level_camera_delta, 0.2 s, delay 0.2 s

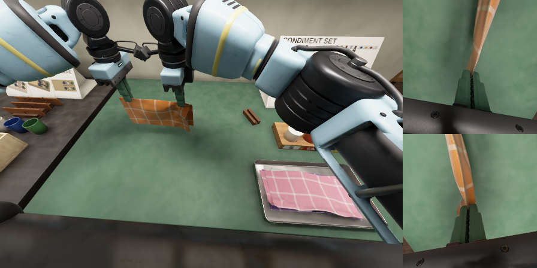R -65 276 347, 1 100 0, 11 0 99, 2. L -243 277 372, 0 100 -1, -12 -1 -99, 2. Base. Head 4 52. Camera 455, 0 79 61, 100 0 0

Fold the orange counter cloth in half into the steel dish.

R500500500500500500501 L500500500500500500501 B439435500
